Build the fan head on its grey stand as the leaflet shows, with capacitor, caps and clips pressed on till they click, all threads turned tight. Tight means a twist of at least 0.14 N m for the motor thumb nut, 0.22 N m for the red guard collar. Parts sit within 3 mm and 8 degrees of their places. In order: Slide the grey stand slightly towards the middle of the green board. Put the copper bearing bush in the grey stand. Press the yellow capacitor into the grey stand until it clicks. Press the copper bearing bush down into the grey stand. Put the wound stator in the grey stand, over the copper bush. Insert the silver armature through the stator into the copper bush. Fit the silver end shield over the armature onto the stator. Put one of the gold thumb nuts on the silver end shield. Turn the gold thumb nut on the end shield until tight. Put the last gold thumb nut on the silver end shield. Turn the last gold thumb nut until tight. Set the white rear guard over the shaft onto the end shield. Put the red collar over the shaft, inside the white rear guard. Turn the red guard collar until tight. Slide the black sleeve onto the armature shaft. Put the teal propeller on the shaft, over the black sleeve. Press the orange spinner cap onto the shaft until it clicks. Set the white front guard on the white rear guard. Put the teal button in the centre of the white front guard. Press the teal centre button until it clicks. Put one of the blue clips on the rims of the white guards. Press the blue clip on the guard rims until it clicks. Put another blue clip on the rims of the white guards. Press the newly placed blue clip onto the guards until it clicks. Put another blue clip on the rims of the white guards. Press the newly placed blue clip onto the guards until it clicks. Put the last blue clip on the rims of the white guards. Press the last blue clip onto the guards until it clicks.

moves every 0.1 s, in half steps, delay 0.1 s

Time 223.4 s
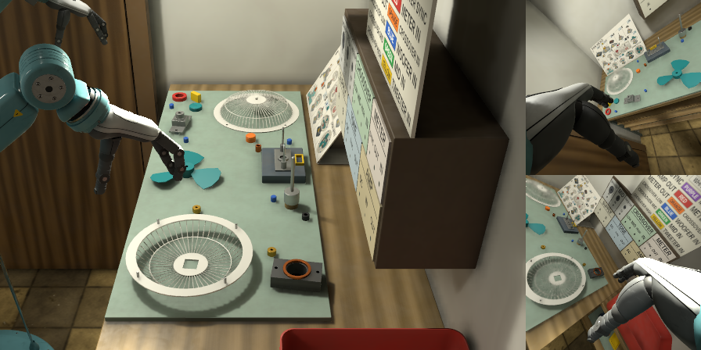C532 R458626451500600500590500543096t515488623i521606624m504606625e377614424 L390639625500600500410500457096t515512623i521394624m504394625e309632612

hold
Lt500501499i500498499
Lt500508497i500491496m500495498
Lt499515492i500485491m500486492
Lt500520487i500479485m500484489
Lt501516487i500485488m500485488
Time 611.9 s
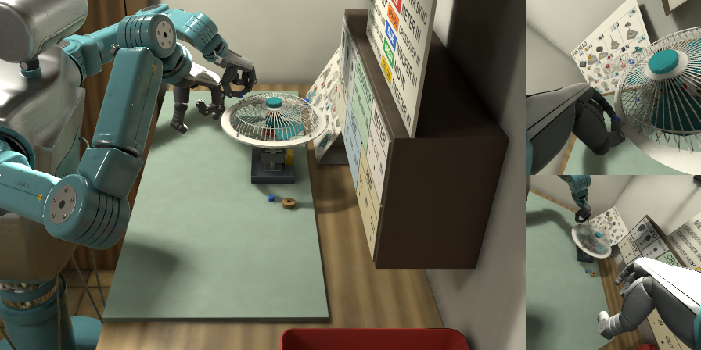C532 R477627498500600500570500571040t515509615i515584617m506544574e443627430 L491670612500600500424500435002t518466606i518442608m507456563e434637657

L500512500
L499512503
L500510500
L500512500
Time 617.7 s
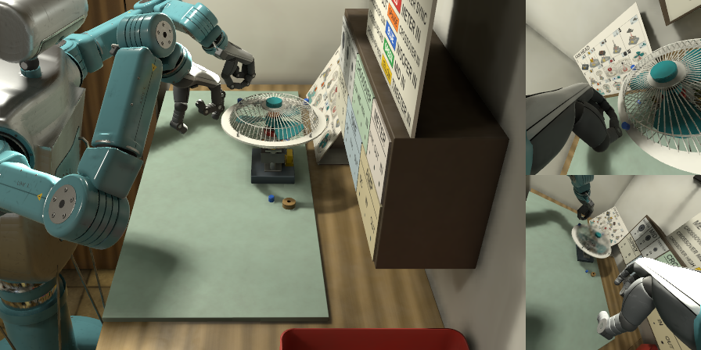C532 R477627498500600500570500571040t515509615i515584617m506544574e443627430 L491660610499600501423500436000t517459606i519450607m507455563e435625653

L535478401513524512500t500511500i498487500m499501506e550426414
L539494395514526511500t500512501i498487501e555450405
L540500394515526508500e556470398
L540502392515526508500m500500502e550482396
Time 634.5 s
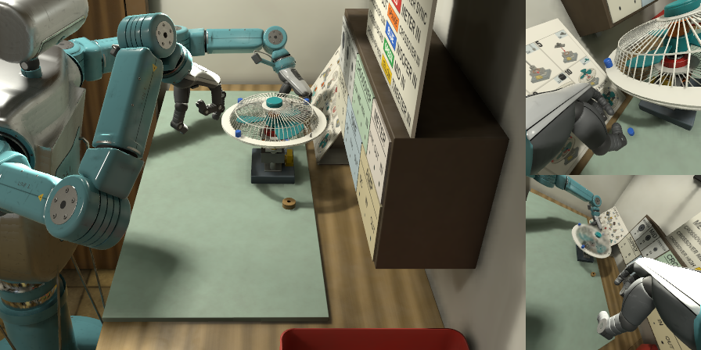C532 R477627498500600500570500571040t515509615i515584617m506544574e443627430 L525696627481594471413498550010t517471606i518435608m507457574e445648645

L500522500
L500508500
L500502500
hold
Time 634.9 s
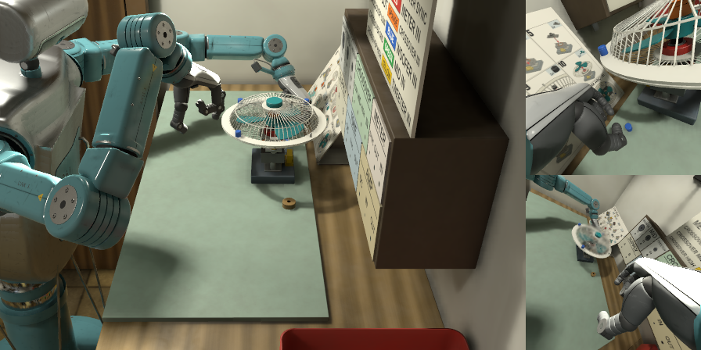C532 R477627498500600500570500571040t515509615i515584617m506544574e443627430 L525699627482594471413498550010t517471606i518435608m507457574e445650645

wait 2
L499504498
L498512496
L494526492499500498500
L492536488
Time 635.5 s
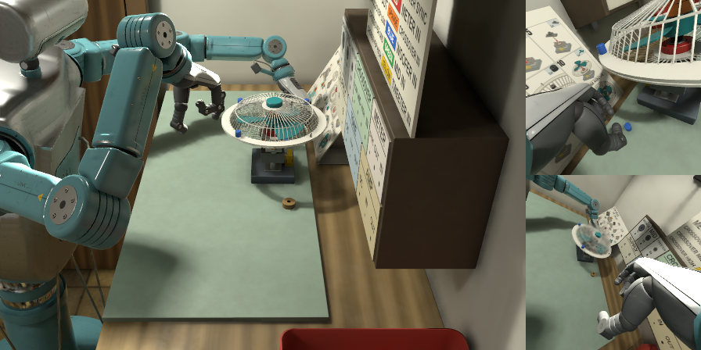C532 R477627498500600500570500571040t515509615i515584617m506544574e443627430 L525701627482594471413499550010t517471606i518435608m507457574e444651646

L492540488499498498500
L492538488
L493528490
L496518493
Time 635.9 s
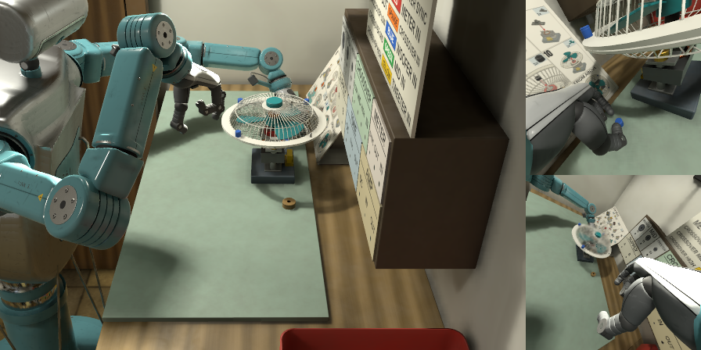C532 R477627498500600500570500571040t515509615i515584617m506544574e443627430 L523709624483594470413500549010t517471606i518435608m507457574e441655648

hold
hold
hold
Lt500495500i500505500
hold
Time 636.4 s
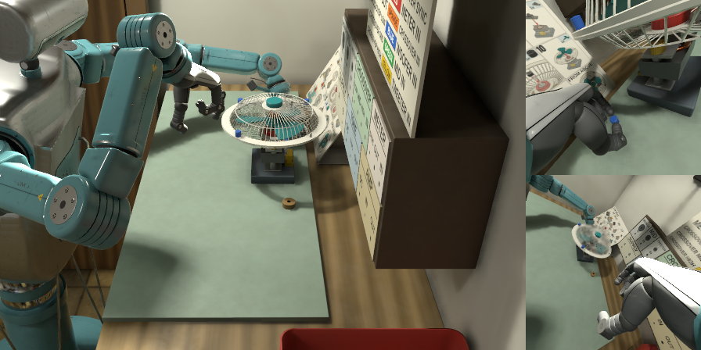C532 R477627498500600500570500571040t515509615i515584617m506544574e443627430 L523710624483594470413500549009t517471606i518436608m507457574e441656648

Li500505500
Li501505500
Lt500503500i500501499
Lt500501499i500502498m500500499
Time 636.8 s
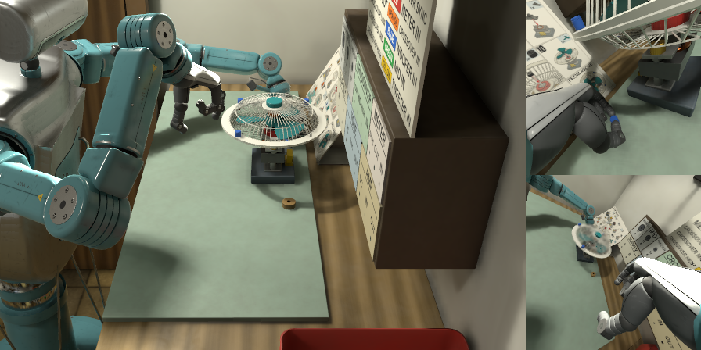C532 R477627498500600500570500571040t515509615i515584617m506544574e443627430 L523710624483594470413500549003t517467606i518441609m507457574e441656648

Lt501498498i501503498m500500497
hold
Lt501496499i501503499m500500497
Li500504499m500500497
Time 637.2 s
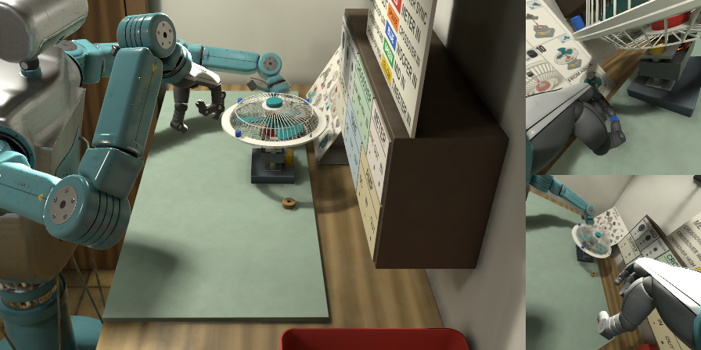C532 R477627498500600500570500571040t515509615i515584617m506544574e443627430 L523710624483594470413500549002t518467605i519442607m507457572e441656648

Lt500497499m500500497
Lt500496499m500500497
Li501505498m500500497
hold
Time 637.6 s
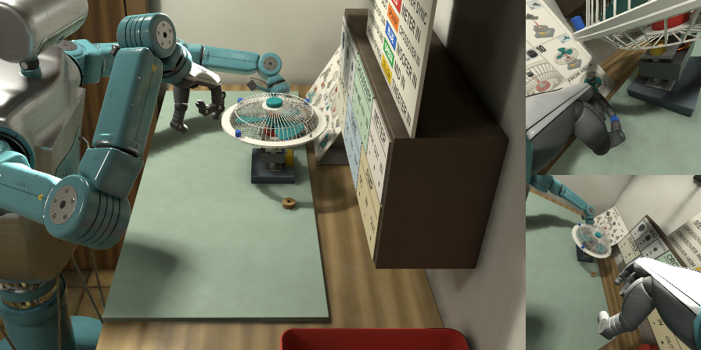C532 R477627498500600500570500571040t515509615i515584617m506544574e443627430 L523710624483594470413500549002t518466606i518442608m507457568e441656648

Lm500500497
hold
hold
L502492504m500499498
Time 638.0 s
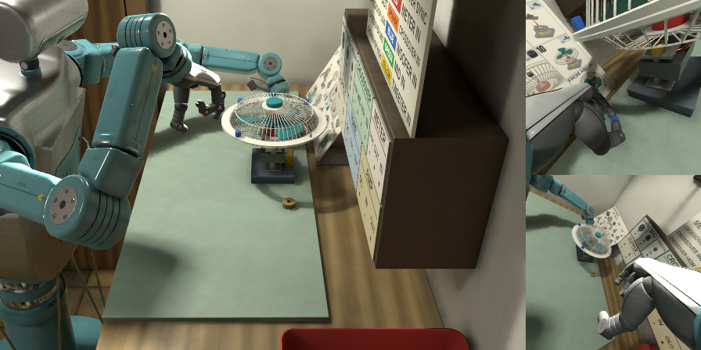C532 R477627498500600500570500571040t515509615i515584617m506544574e443627430 L523710624483594470413500549002t518466606i518442608m507457565e441656648

L504480512
L508464529
L513450543
L511424530
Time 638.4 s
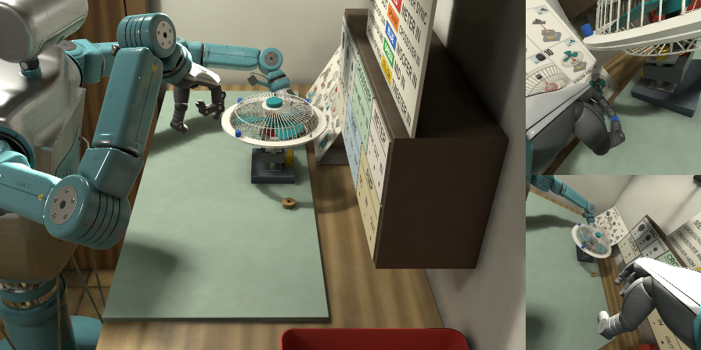C532 R477627498500600500570500571040t515509615i515584617m506544574e443627430 L524705628483594470413500549002t518466606i518442608m507456563e444653646

L504402512
L499390503e499442507
L500390500
L502390495500498500500
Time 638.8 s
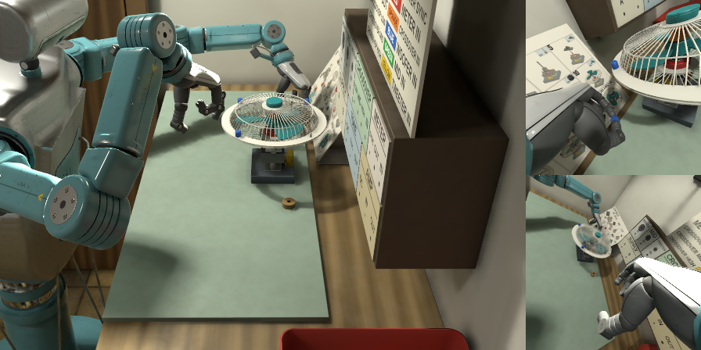C532 R477627498500600500570500571040t515509615i515584617m506544574e443627430 L525684631483594470413500549002t518466606i518442608m507456563e444641646

L502394486500492500500
L504406469500482500500
L505424453500472500500
L508454440500466500500e476476523
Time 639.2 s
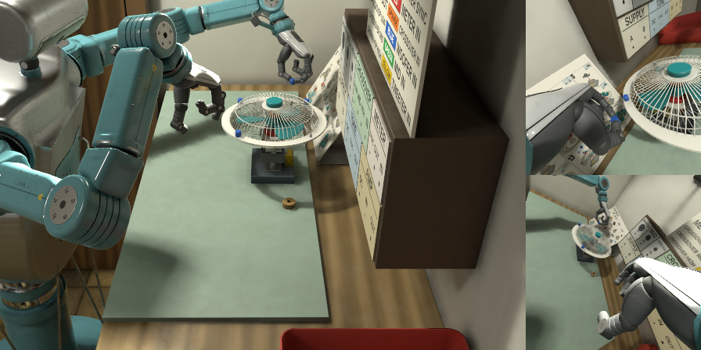C532 R477627498500600500570500571040t515509615i515584617m506544574e443627430 L526663626486594469409500540002t518466606i518442608m507456563e442633648

L509480435500462500500e479480520
L508496433498462501500
L507500434497462499500
L508500433497462499500
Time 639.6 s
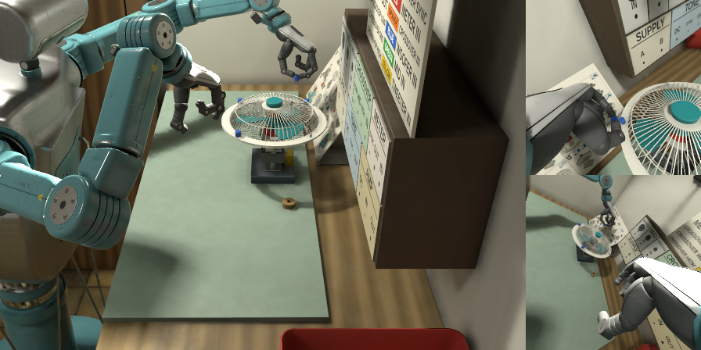C532 R477627498500600500570500571040t515509615i515584617m506544574e443627430 L528658612495594467401500515002t518466606i518442608m507456563e439630651

L508500433500460500500
L510500432500460500500
L508500433499462498500
L508500433497462499500e524474463
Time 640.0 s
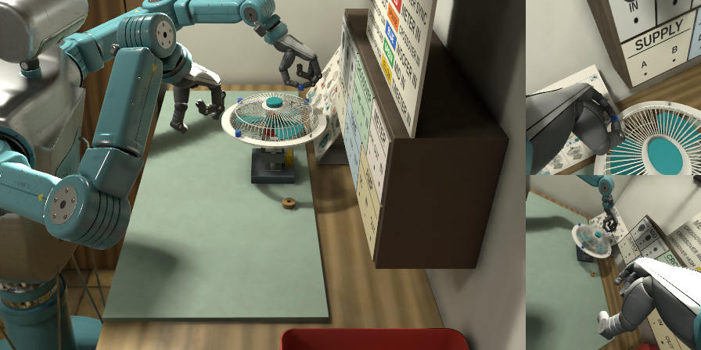C532 R477627498500600500570500571040t515509615i515584617m506544574e443627430 L530658598505594467401500486002t518466606i518442608m507456563e442626646

L508500433498460501500e527470452
L508500433500460500500
L508498433500462500500
L508502433500462500500
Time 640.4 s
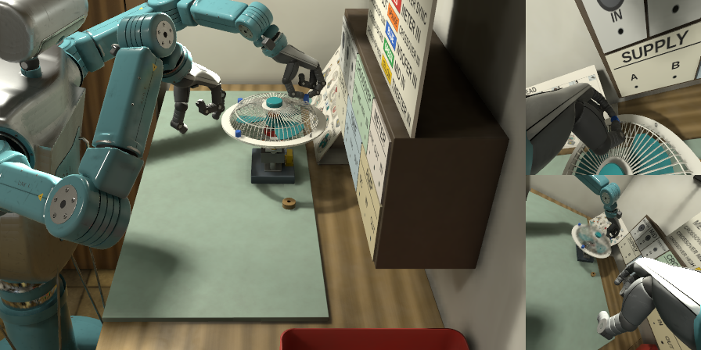C532 R477627498500600500570500571040t515509615i515584617m506544574e443627430 L532658583514594469409501459002t518466606i518442608m507456563e448620635

L509506435500462500500
L509526446500468500500
L505546462500478500500e522508451
L503548480500488500500
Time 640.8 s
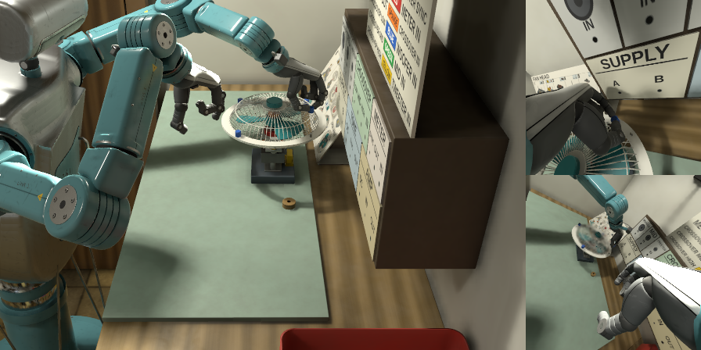C532 R477627498500600500570500571040t515509615i515584617m506544574e443627430 L534662571521594474422500438002t518466606i518442608m507456563e454620621

L501532493
L499516498
hold
hold
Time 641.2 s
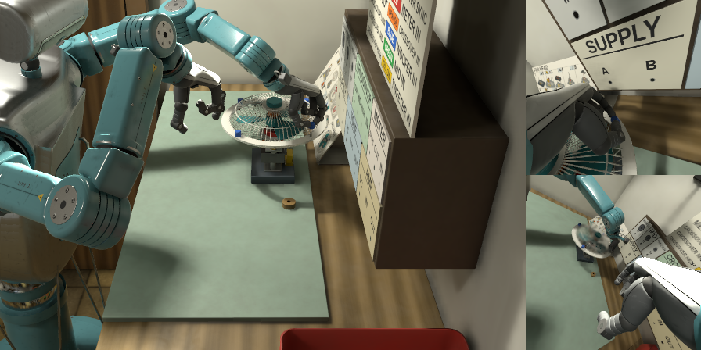C532 R477627498500600500570500571040t515509615i515584617m506544574e443627430 L535668569522594474424500435002t518466606i518442608m507456563e455622620

hold
hold
L500504500
L499510498
L499514498
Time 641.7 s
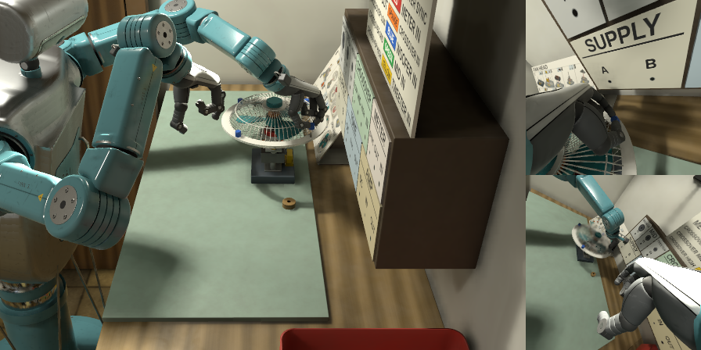C532 R477627498500600500570500571040t515509615i515584617m506544574e443627430 L534669569522594474424500435002t518466606i518442608m507456563e455622620

L499512498
L500510500
L500510500
L500508500
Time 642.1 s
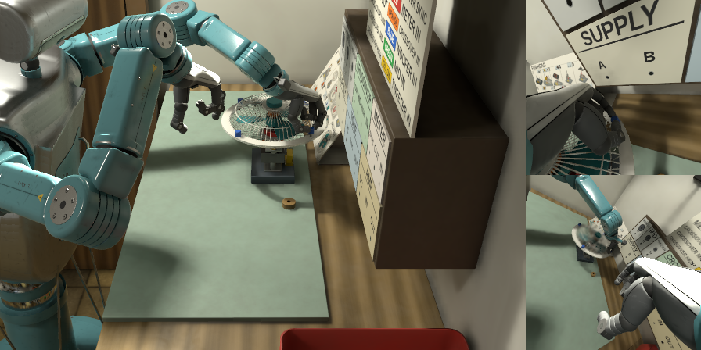C532 R477627498500600500570500571040t515509615i515584617m506544574e443627430 L534671569522594474424500435002t518466606i518442608m507456563e456623620

hold
L500502500
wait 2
L500502500
L499506498
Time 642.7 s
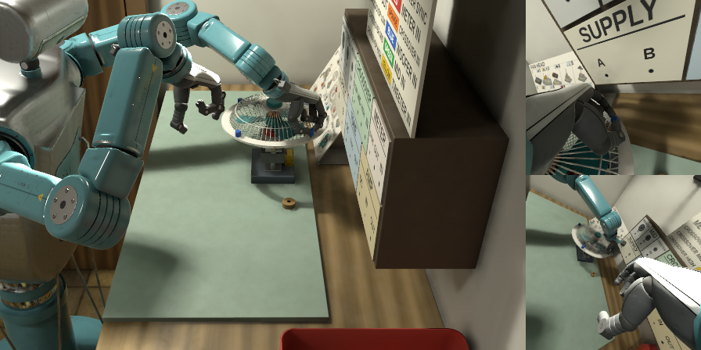C532 R477627498500600500570500571040t515509615i515584617m506544574e443627430 L534672569522594474424500435002t518466606i518442608m507456563e456624620

L499508498
hold
hold
Lt500497499i501504498m500499500
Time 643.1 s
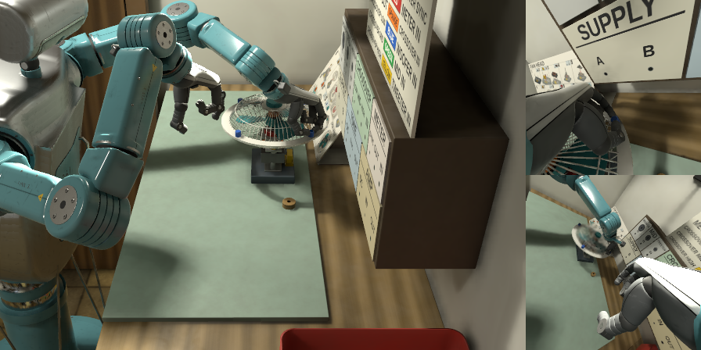C532 R477627498500600500570500571040t515509615i515584617m506544574e443627430 L534673569522594474424500435002t518466606i518442608m507456563e456624620

L500502500t500498499m500500501
Lt500499499i500502499
Lt501500500i499500500m500501500
Lt500501500i500499500
